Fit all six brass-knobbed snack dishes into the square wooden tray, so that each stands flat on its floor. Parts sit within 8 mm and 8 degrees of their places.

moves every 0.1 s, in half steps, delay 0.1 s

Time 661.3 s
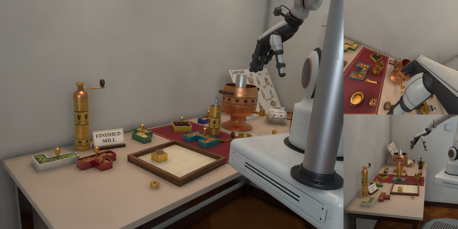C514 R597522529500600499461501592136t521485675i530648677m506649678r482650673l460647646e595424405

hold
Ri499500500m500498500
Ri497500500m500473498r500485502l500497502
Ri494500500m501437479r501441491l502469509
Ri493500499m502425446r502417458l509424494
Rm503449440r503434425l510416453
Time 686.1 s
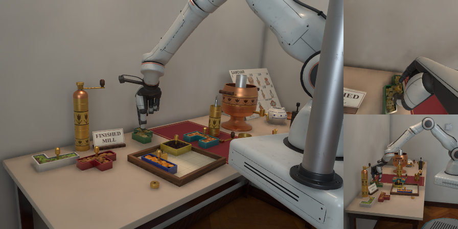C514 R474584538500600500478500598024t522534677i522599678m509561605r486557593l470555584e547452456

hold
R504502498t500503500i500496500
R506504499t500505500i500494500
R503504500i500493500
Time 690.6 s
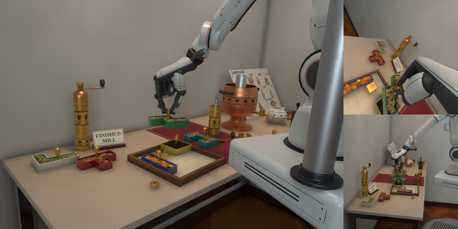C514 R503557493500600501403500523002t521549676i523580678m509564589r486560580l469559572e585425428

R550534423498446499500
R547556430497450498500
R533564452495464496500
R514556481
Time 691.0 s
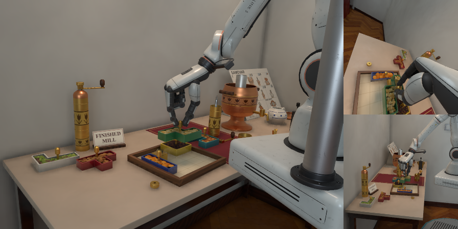C514 R513565476499600502402499482002t522549676i523580678m509564589r486561579l469559572e586425428

R506538495497496498500
hold
hold
hold
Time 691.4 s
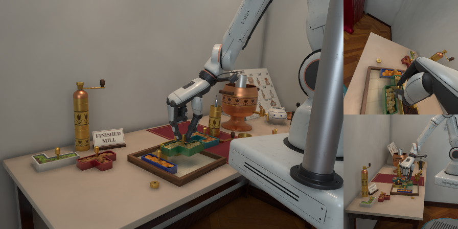C514 R515574473500600500403500475002t522549676i523580678m509564589r486561579l469559572e582427435

Ri503482493l501499502
hold
Rl501499502
Rt502518495l501499502
hold
Rl501499501
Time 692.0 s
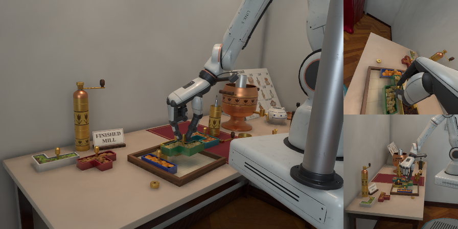C514 R515573473500600500403500476002t522549676i523580678m509564589r486561580l469558574e582427434

hold
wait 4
R500498500
hold
hold
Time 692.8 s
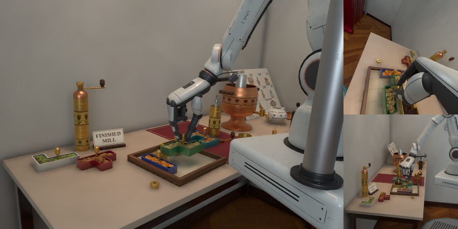C514 R515573473501600500403500476002t522549676i523580678m509564589r486561580l469557574e582427435

hold
R505502496500504503500
R508508493502508504500
R508524493
R502538497502504501500
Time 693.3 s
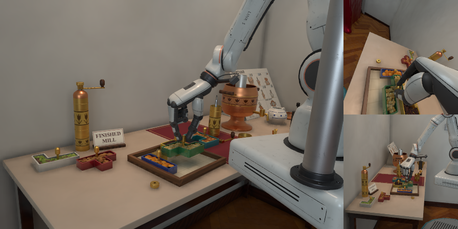C514 R515575473499600500402499478002t522549676i523580678m509564589r486561580l469557574e582427434

R498536499500502500500
R496522502
R497512500
R500508500
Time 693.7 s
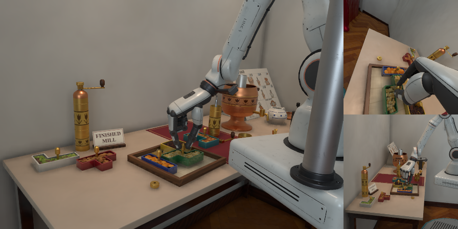C514 R515582473499600500402499480002t522549676i523580678m509564589r486561580l469557574e578430440

hold
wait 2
R501502498t501509498i501491497l500499501
Rt501500500i500499500l500500501
Rt500499500i500501500l500501500
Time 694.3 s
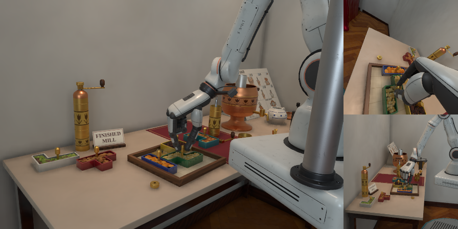C514 R515583473499600501402499480002t521548677i523580678m509564589r486561580l469557575e577430441

R503498500t500499500i500502500l501501500
R503478500t500498500i500502500l501500500
R498454499t500498500i500502500
R480440497t500493500i499509500m500497504r500498505l501498503
R456440495t500488500i498515500m500499505l502497504
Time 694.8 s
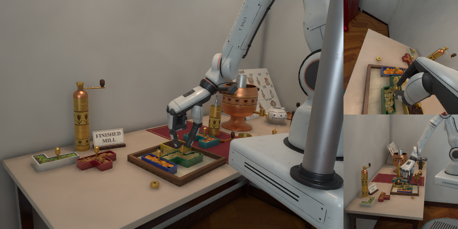C514 R515579473499600501402499480007t521545677i523583678m509564589r486561579l469557575e580428437

R424458495i498513500m499499510r500496506l501499507
R396478495t500495500r500499507
R385492494497498500500m500500504r500499506l500501504
R380496493499498502500m500500503r500501505l501500502
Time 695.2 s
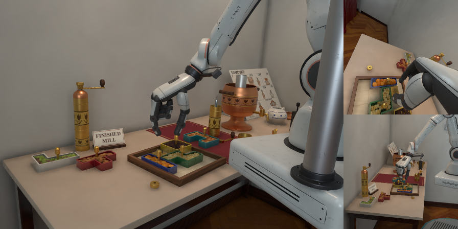C514 R499570472500600501402500480024t521534677i521598678m509562599r486557588l469555582e578428433

R382498494m500500503r500500503l501500502
R379498492m500500503r500500503
R380498493500500503500m500500503
R382500494500498503500m500500503
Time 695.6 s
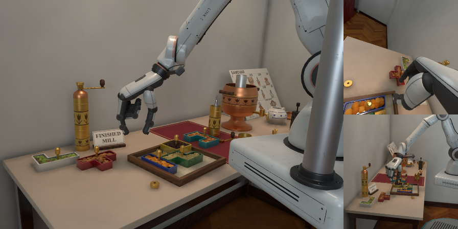C514 R473570471501600500402501479025t521534677i521599678m509562602r486557593l470555584e564433438

R389510495m500500503
R402524494
R432546497
R464558498499500504500
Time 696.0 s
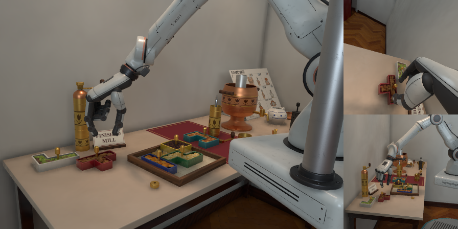C514 R448572469502600500402502478024t521534677i521599678m509561605r486557594l470555585e549443441

R488552499
R499536502
R503520500
R503506500
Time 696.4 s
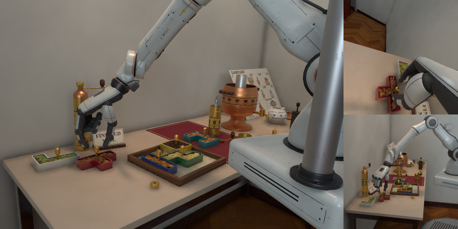C514 R443583469501600499402501478024t521534677i521599678m509561605r486557594l470555585e542450444

hold
hold
R504502501t500506500i500494500
R506504499
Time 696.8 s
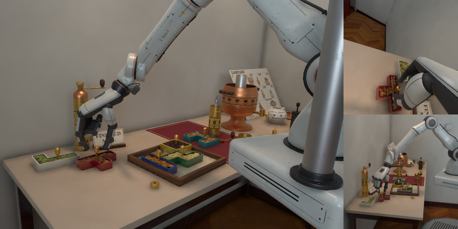C514 R443584469500600500402500478024t521534677i521599678m509561605r486557594l470555585e541450445

R506504499t500506500i500494500
Rt500505500i500494500
Rt500505500i500494500
Rt500505500i501493500
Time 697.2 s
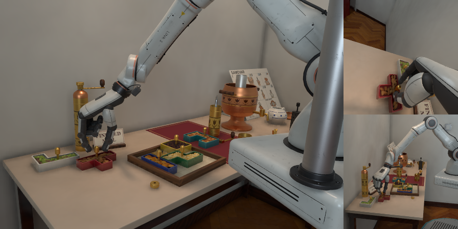C514 R444585469500600500402500478013t521542677i522592678m509561606r486557594l470555585e541450445

Rt500505500i501493500
Rt500505500i501494500
Rt500505500
Rt500505499i500499499
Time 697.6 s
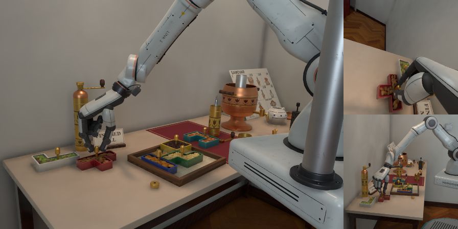C514 R444585469500600500402500478003t522548677i523584679m509561606r486557594l470555585e541450445

Ri501493498m500500499r500500499
Rt501511496i502486496m500500496r500500496l500501497
R501496498t501517494i503480493m500499495l501500496
R503492500t502519494i503480493m500500495r500500496l501501496
R503480500m500500495r500500496l501501496
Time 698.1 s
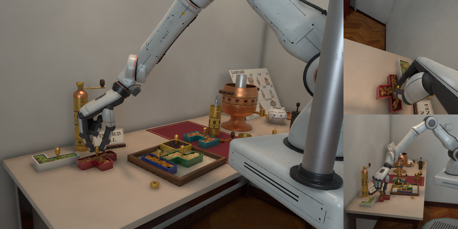C514 R444586469500600500402500478000t522550677i523581678m509561602r486557591l470556582e541450445

R503462500m500500495r500500496
R507434498500504500500m500500496r500501496l500501497
R514400495500512500500m500500496r500501496l500501497
R523392492500526500500m500500496r500501496l500501497
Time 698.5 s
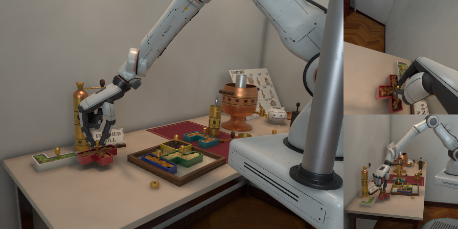C514 R444578469500600500402500479000t522550677i523581678m509562596r486557586l470557577e545446443

R534412491498540499500m500500496r499501496l500501497
R542436491498544499500m500501496r499501497l500501497
R538458493500540497500
R532474494501534498500m500502498r500502499
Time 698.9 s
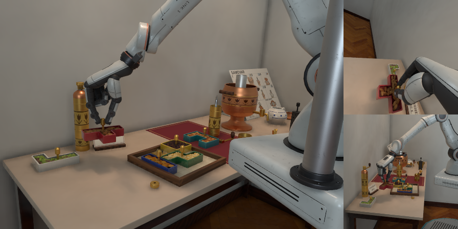C514 R450559468499600499400499505001t522550677i523581678m509562591r486559581l469559573e559434433

R526484495501530498500
R524488495501526498500
R521490496501524498500
R522492497500522500500
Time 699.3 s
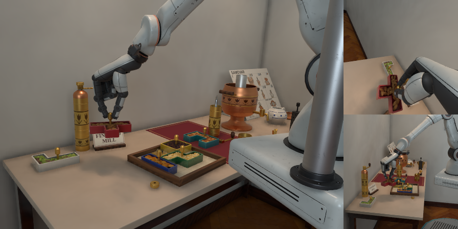C514 R456555466499600500404499528001t522550677i523581678m510564589r486560580l469559572e566430427

R520492497500520500500
R520494497500520497500
R520494497501520498500
R520494497501522498500
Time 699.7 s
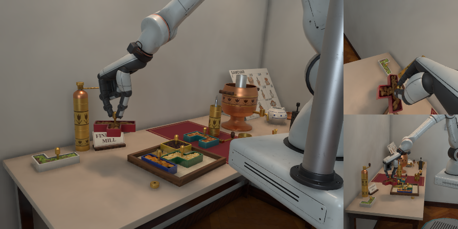C514 R460554466499600499410500543001t522550677i523581678m510564589r486560580l469559572e570428424

R521494496500524500500
R524496495500528500500
R529498494501532498500
R536498492501540498500
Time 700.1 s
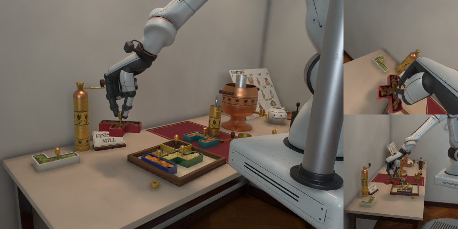C514 R465554465499600499420500559001t522550677i523581678m510564589r486560580l469559572e573427422

R544500491500550500500
R547502490500556500500
R550506490500560497500
R550506490500558497500
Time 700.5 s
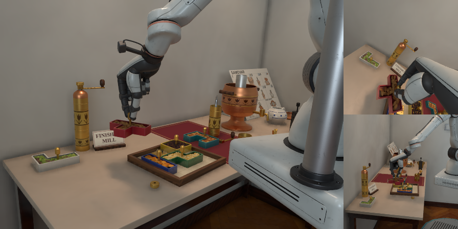C514 R473554463498600500446499584001t522550677i523581678m510564589r486560580l469559572e576426418

R551508488500558497500
R551508488500558497500
R551508488498558496500
R553508489498558496500
